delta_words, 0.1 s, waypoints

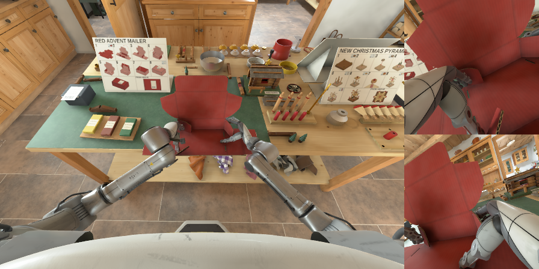R 109 632 477, -84 46 29, 18 -27 95, 99, tips 10 -5 134, 25 111 135, 6 109 135, -12 109 132. L -104 637 431, 21 97 9, 0 9 -100, 104, tips 8 13 131, 24 -110 135, 6 -111 136, -11 -111 132. Base. Head 0 54. Camera 1429, 0 81 58, 100 0 0

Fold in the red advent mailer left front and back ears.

R left 1 down 9 tipaway 2 tipright 1 open 5t499494498i501496500m500500500r500500500 L right 17 down 1 away 1 tipnear 1 ccw 3 tipright 1t501495502i501499500m500500500r500500500 B500500500
